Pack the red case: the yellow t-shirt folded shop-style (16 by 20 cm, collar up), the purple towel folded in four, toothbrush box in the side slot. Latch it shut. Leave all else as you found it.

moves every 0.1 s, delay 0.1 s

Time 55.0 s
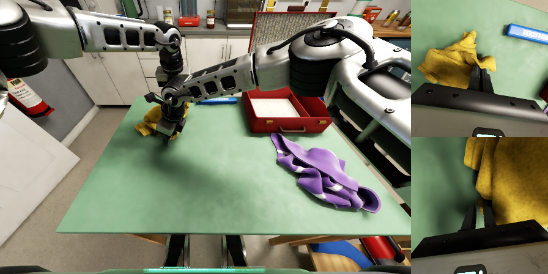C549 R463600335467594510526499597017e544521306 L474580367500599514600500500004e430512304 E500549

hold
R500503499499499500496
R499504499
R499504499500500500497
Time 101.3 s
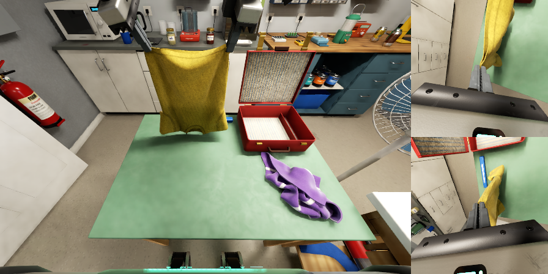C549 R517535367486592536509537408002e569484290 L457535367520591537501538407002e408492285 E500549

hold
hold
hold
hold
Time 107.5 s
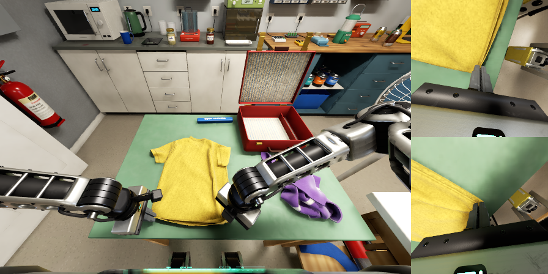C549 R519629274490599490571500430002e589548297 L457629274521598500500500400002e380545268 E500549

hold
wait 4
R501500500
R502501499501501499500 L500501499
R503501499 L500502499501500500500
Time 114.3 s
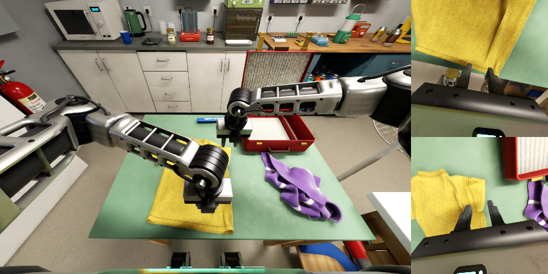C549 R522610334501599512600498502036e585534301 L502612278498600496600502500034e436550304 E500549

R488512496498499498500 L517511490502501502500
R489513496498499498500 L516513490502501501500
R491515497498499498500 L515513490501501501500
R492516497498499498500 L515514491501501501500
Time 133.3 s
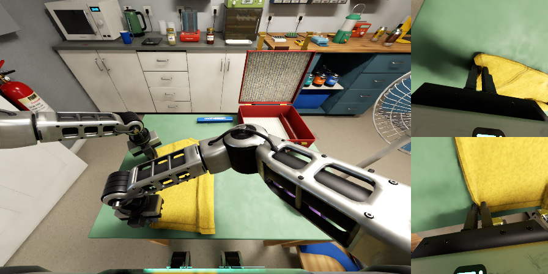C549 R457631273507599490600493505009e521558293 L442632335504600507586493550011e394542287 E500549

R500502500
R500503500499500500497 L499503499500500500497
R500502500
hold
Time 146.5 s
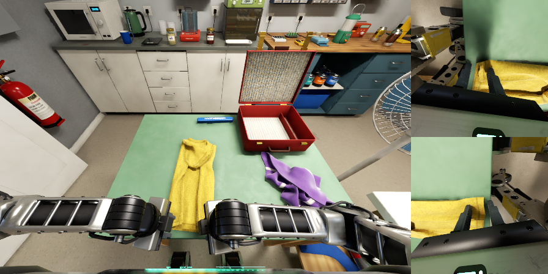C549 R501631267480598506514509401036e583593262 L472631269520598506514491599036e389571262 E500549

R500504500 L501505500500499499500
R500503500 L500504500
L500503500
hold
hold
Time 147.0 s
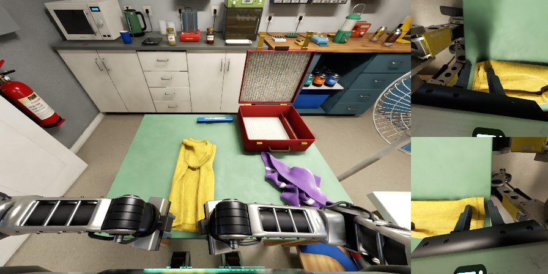C549 R501631267480598506514509401036e583593262 L472631269521598506514491599036e389570262 E500549

R500502500500500500492 L500503500500500500492
hold
R500502501500500500492 L500502501501500500492
R501502500499500500492 L500502500500500500492
R501502499499500500492 L500502499499500500492
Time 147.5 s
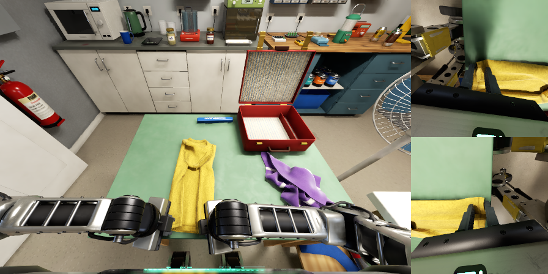C549 R501631267479598506514509401021e583593262 L472631269521598506514491599020e389570262 E500549

R501502499499500500492 L499502499499500500492
R500503499499500500493 L499503499500500500493
R500503499500500500494 L499503499500500501495
R501502499500500500496 L499503499499499501496
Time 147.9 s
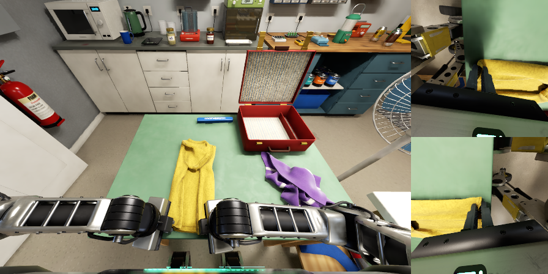C549 R501631267479598506514509401010e583593262 L472631269521597506514491599009e388570262 E500549

hold
R500503499499500499497 L499503500500500500497
hold
hold
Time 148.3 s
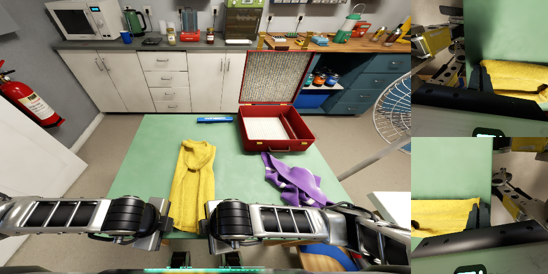C549 R501631267479598506513509401003e583593262 L472631269521598507514490599004e388570262 E500549

hold
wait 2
R501500503497500500500 L499500503497500501500
R501497506495500500500 L499497507495500501500e502500503
R501493510493499500500 L500493511493500500500e502499503
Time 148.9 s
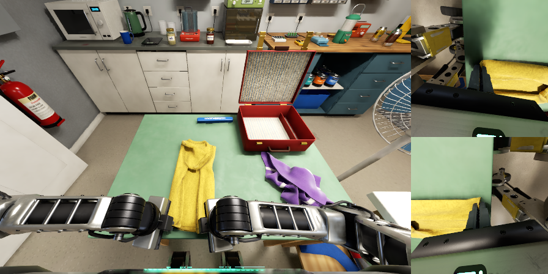C549 R502630268479598502513505401003e583592263 L472630270520598503514494599004e389570262 E500549

R501488513492499500500 L501489513491500500500e503497509
R501485516492500500500 L500485516491500501500
R501483517493501499500 L500482518493500501500
R501482518495501500500 L501481518495499500500
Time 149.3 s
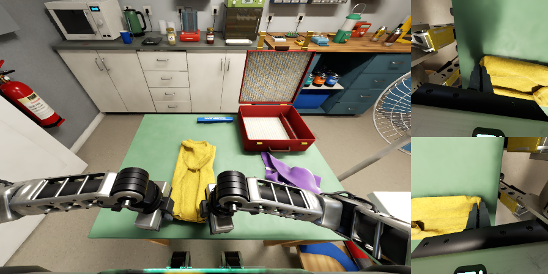C549 R502625274479598492514495401003e583591267 L472625276520598492514505599003e390569266 E500549

R501481518496501500500 L502481518496499500500
R501481518497501500500 L501481519497499500500
R501482519497501500500 L501482519497499500500
R501484520497501499500 L501484519497498500500
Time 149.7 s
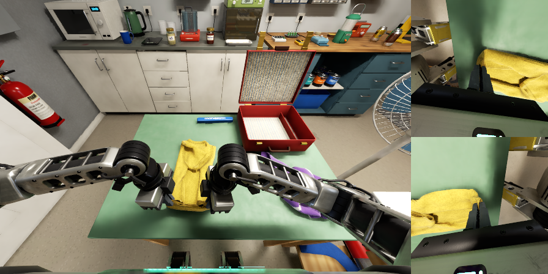C549 R502616282479597487512489401003e580588273 L472616284520597487512511599003e391566272 E500549

R501485521497502499500 L501486520497498500500
R501487521 L501487522497499500500
R501488522498501500500 L501488523
R501489524 L501489524499499500500
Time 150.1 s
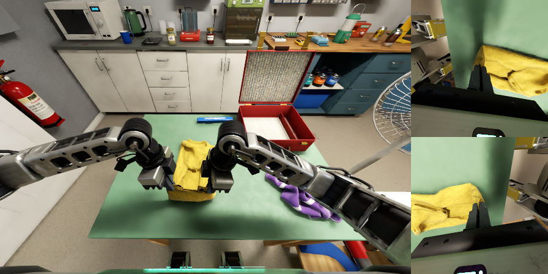C549 R503609292479596483510485402003e578583280 L473609294521596483510515598003e395563278 E500549

R502490525499501500500 L501490525499498501500
R502491526499502500500e500484515 L502491525
R501492526e502480517 L502492525499499500500
R501494526499501500500e499484514 L501494526499499500500
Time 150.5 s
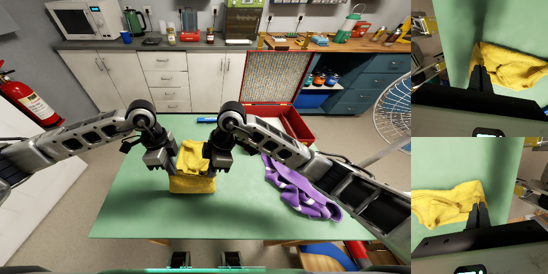C549 R503605304479596482508483402003e577577287 L474605306520596482508517598003e399561283 E500549

R502497525499501500500 L501496526499499500500
R502499526 L501499526499499500500
R501502526500501499500 L501502525500499500500
R501505526500502499500 L501505526500498501500
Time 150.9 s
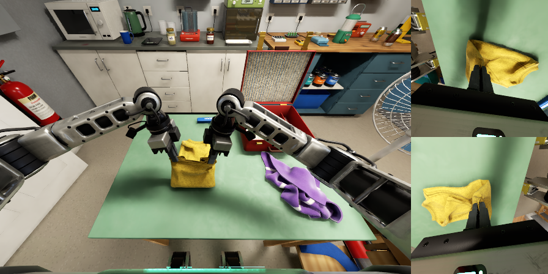C549 R504604314479596481507482402003e576574290 L474604316521596481507518598003e402560287 E500549

R502507526 L501508526
R502509526500501500500 L502509526
R501510525 L502510526501499500500
R501511524501502500500 L501511524501498500500
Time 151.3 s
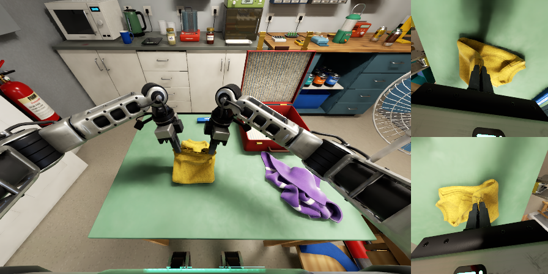C549 R505608325479596481505481402003e572571293 L475608327520596481505519598003e408560291 E500549

R502512523 L501512523
R502513522 L501513522
R501514521 L501514521
R501516520 L501516520
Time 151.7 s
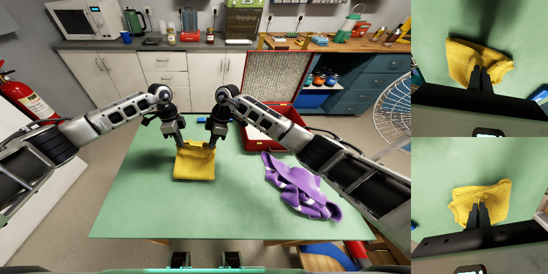C549 R505613335479596482504482402003e568569295 L475613337521596481504518598003e414560294 E500549

R501518518 L501518518
R501518516 L501519516
R501517514 L500518514
R501514511 L500514510
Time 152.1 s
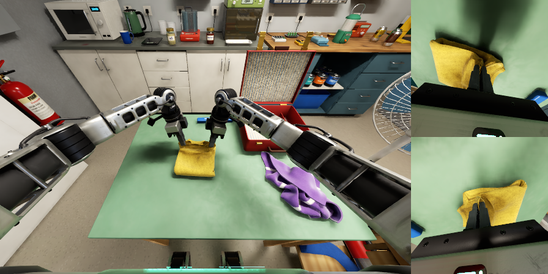C549 R506622344479596482504482402003e562568297 L476622346521596481504518598003e424562297 E500549

R500510507 L501510507
R500505503 L500505503
hold
hold
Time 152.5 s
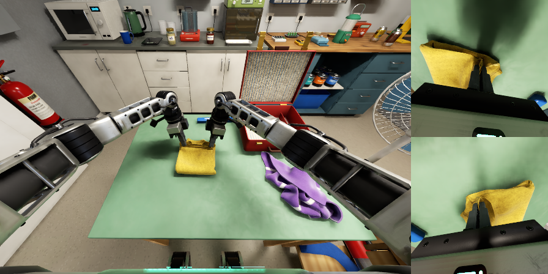C549 R506625346479596482504483402003e560567297 L476625348521596482504518598003e426562297 E500549

hold
hold
R500501502499501499517 L500500502499499500516
R500502504 L500501504
R499502504499500500500 L501501505499500500500
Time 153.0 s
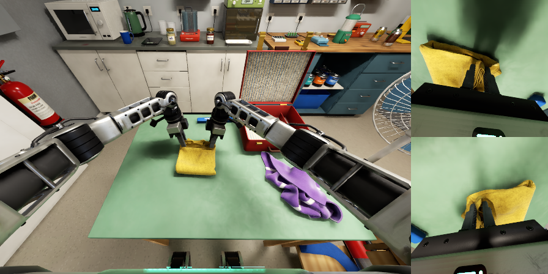C549 R506625346480596481503482402020e559567297 L476625348521596481503518598019e426562298 E500549

R499501504499500500500 L501501504499500500500
L501500502
hold
hold
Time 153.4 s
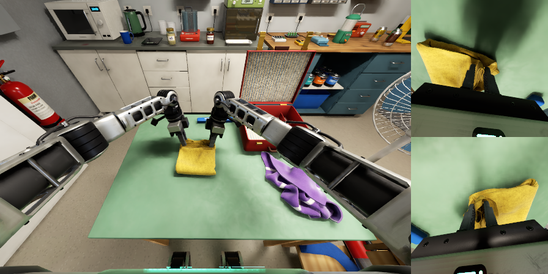C549 R506625348480596480503481402020e556566298 L476625349521596480503519598019e429561299 E500549

hold
R500500504 L499500503
R500500507500500499500 L499500507500500501500
R500499510 L500499510500500502500
R500498511500499498500 L500497511
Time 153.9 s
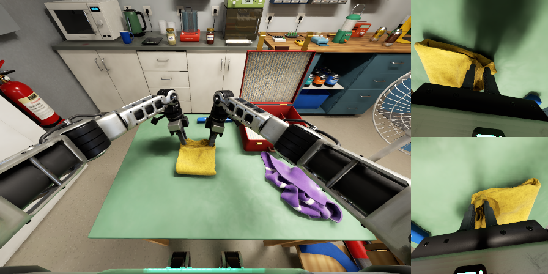C549 R506625350481596480503481402020e553563299 L476625352519596480503520598019e432560300 E500549

R500497508500499497500 L499495509501501503500
R500495505501499497500 L499494506501501504500
R501492502501499496500 L500492503500501504500
R501490500500499496500 L499490502500501504500
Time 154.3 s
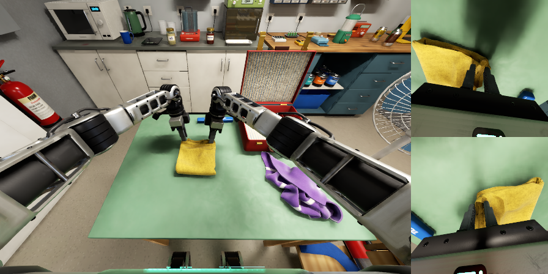C549 R506624353484597480504481402020e549560301 L476623355515597481503519598019e436558301 E500549

R500491499500500496500 L498491501501501504500
R500492499500500497500 L499493500
L500496500500500501500
hold
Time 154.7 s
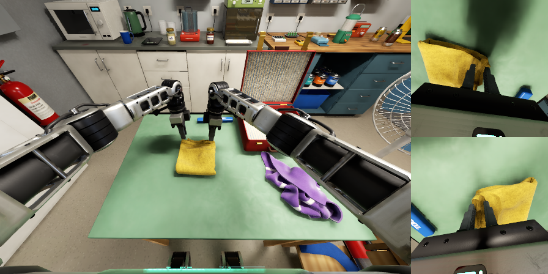C549 R506620352490598480503481402020e548558301 L475619355511598481503518598019e436556302 E500549

hold
hold
R499501498501499500534 L501502498500500500532
R499502496 L502504496
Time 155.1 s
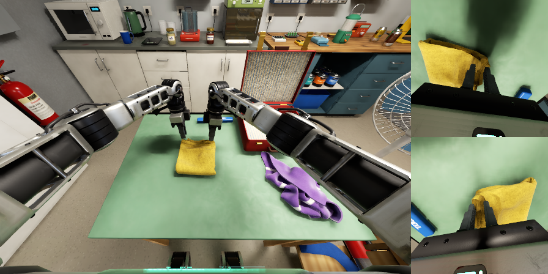C549 R506620352490598481503481402020e548558301 L475619355510598481503519598019e436555302 E500549

R499504496501500500500 L501507496501500500500
R499506497501500500500 L501509497
R499510498501500500500 L500511498
R499512499 L501513499
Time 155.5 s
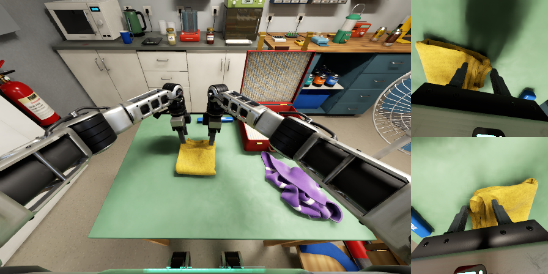C549 R505622351490598482504483402054e550560301 L476622354511598482503518598051e435557302 E500549

R499513500 L500513499
R500513500 L500512500
R500511500 L500510500
R500508500 L500508500
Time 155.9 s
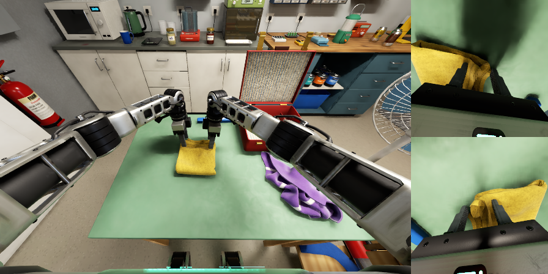C549 R505628351490598482504483402054e548562300 L476628353510598482503518598051e437559301 E500549

R500505500
hold
hold
hold
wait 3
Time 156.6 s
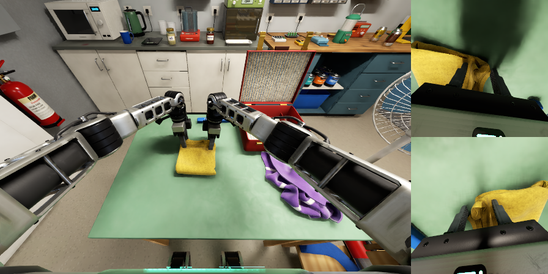C549 R505629351490598483504483402054e547562300 L476629353510598482503518598051e438560301 E500549

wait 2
R500502500 L500502500
R500504500 L500505500
R500506499 L501506499
R500506499 L501506499
L501507499
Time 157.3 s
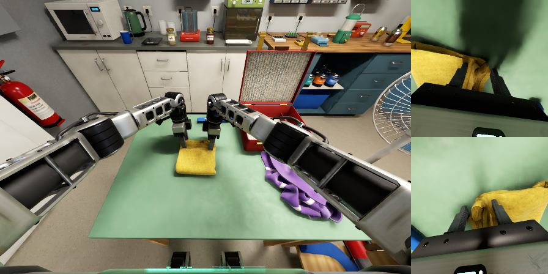C549 R505631351490598483504483401054e547563300 L476631354510598483503517598051e439560301 E500549

L501506499
L500505499
R500504499
L500504499
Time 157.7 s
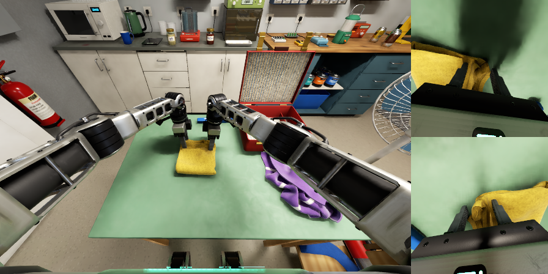C549 R505631351490598484504484401054e547563300 L476631354510598483503517599051e438560301 E500549

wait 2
R500503499499500500460 L501504499499501499490
R500503499499500500460 L501504499499501499490
R500503499499500500460 L500504499499500500490
R500502500500500500490 L500504499500500500490
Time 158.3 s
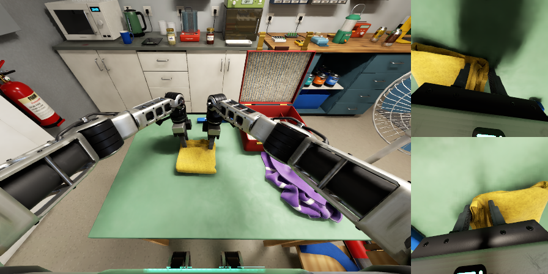C549 R505631351490598483504483401025e547563299 L476631354511598483504517598041e438560301 E500549

R501504501500500500492 L500504499499500500490
R501503501500500500492 L500503500500500500490
L500503500500500500490
L500504500500500500490
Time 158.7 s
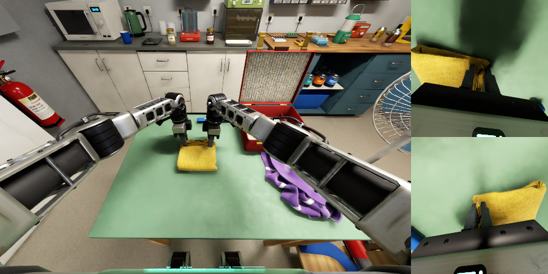C549 R505630351490598483504483402008e547563300 L476631354510598483504517598021e438560301 E500549

L500504500500500500490
L500505500500500500493
L499505500500500500494
L499505501
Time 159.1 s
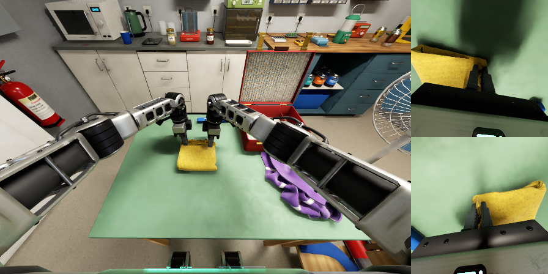C549 R505630351490598483504483402008e547563300 L476630354511598482504517598008e438560301 E500549

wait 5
L499505500
hold
R501503501
hold
hold
hold
R500504500
hold
hold
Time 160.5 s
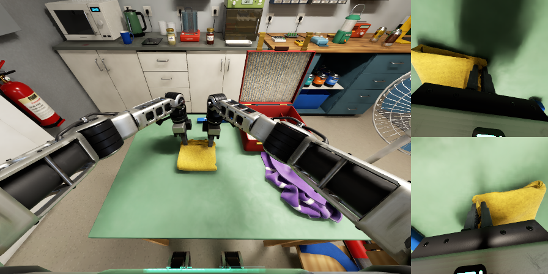C549 R505630351490598483504483402008e547563300 L476630354511598482504517598008e438560301 E500549

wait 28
R501500500500500500497 L499503499500500500497
R501497500 L499499498501500500500
R500493499501500500500 L499495498
R499488498502500500500 L499490497501500500500
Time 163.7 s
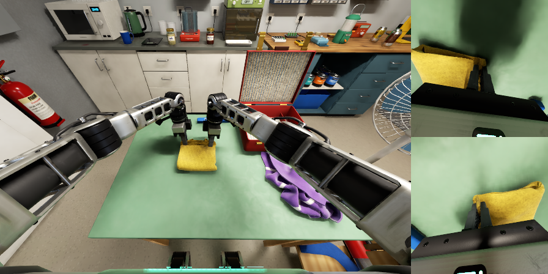C549 R505629350490598483504483402007e549563299 L476629353511598483504516599006e435560300 E500549

R501486497502500500497 L499485495502500500497
R501484496502500500500 L499484495503500500500
R500484496502500500500 L499484495503500500500
R500484495503500500500 L500483494502500500500
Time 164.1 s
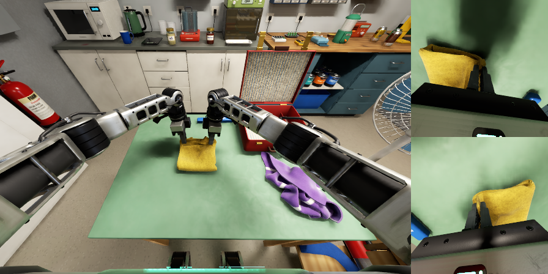C549 R505622349490599486504487401006e556563299 L476623351511599487504513599005e428559299 E500549

R500484495503500501500 L500484493502500500500
R500484494503500501500 L500484493503500500500
R500484493503500500500 L500484493503500500500
R500485492503500500500 L500485493503500500500
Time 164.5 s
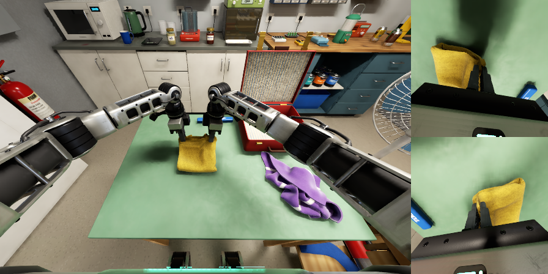C549 R505615346489599491503492400006e562563299 L476616348511599491504508600005e421557298 E500549

R500486492502500500500 L500486493503500500500
R500488493502500500500 L500488494502500500500
R500490495502500500500 L500491495501500500500
R500494496 L500493496501500500500
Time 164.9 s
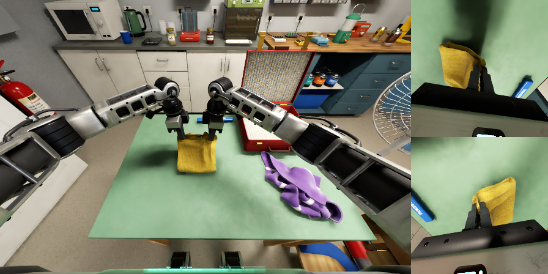C549 R505609343489599495503496400006e566563299 L476610345510599495504504600005e418556297 E500549

R500497498
hold
hold
hold
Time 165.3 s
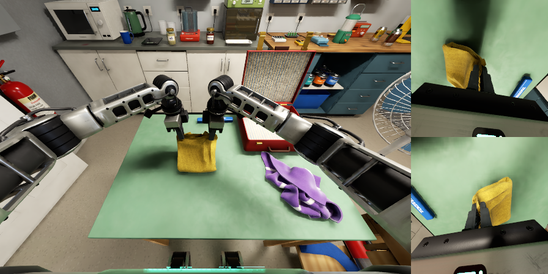C549 R505608342489599496503496400006e566563299 L475609344510599496503504600005e417556297 E500549

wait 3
R500496497501500500500 L500496497501500500500
R500492494502500500500 L500492494502500500500
R501488492503500500500 L500487492502500500500
R500485490503500500500 L500484490502500500500
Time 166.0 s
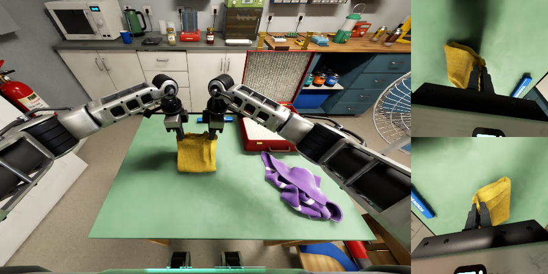C549 R505606341489599497503497400006e567563298 L476607343510599497503502600005e416555297 E500549

R500482489503500500500 L501481489503500500500
R501479488503499500500 L501478488504500500500
R501478488504499500500 L501477488504500500500
R501478488504500499500 L502478489503500500500
